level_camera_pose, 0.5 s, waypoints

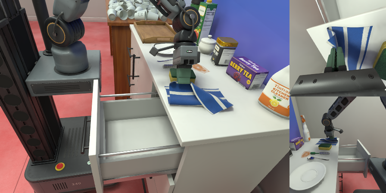R 148 294 491, 4 86 -52, -5 52 85, 2. Camera 1158, 4 60 80, 100 -7 0
R537574373504586448495552585002

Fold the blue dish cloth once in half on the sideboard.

R537581380502594466497534594000
